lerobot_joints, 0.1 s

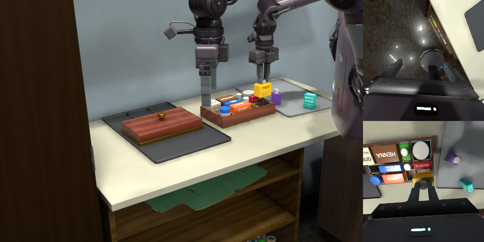R joints 14 124 -21 119 -69 26 -18, 335 -462 145, 0 0 -100, -75 -66 0, 20. L joints 159 27 -140 96 -81 55 135, 463 227 330, 0 0 -100, 0 -100 0, 110. Torso joints 703. Base. Camera 345 1234 682, 17 -91 -39, -99 -17 -4
{"right_j1.pos": 14.2, "right_j2.pos": 123.9, "right_j3.pos": -21.3, "right_j4.pos": 118.9, "right_j5.pos": -69.2, "right_j6.pos": 26.2, "right_j7.pos": -18.0, "right_grip.pos": 18, "left_j1.pos": 158.8, "left_j2.pos": 27.2, "left_j3.pos": -140.4, "left_j4.pos": 95.6, "left_j5.pos": -80.8, "left_j6.pos": 55.5, "left_j7.pos": 135.3, "left_grip.pos": 100, "t1.pos": 702.5, "forward.pos": 0.0, "left.pos": 0.0, "turn_left.pos": 0.0}

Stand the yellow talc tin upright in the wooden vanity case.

{"right_j1.pos": 13.6, "right_j2.pos": 122.8, "right_j3.pos": -22.1, "right_j4.pos": 119.0, "right_j5.pos": -68.4, "right_j6.pos": 24.6, "right_j7.pos": -17.8, "right_grip.pos": 16, "left_j1.pos": 158.7, "left_j2.pos": 27.1, "left_j3.pos": -140.4, "left_j4.pos": 95.6, "left_j5.pos": -80.8, "left_j6.pos": 55.5, "left_j7.pos": 135.3, "left_grip.pos": 100, "t1.pos": 702.5, "forward.pos": 0.1, "left.pos": 0.0, "turn_left.pos": 0.0}
